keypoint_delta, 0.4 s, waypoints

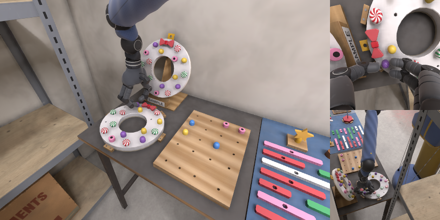R -131 425 586, -4 100 -2, -71 -4 -70, 21, tips 0 -23 158, 15 20 159, -15 21 159. Base. Camera 1263, 0 62 78, 100 1 0

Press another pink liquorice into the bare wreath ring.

R515474489504501501494500498t500499501i500503501m500502501 B500500500
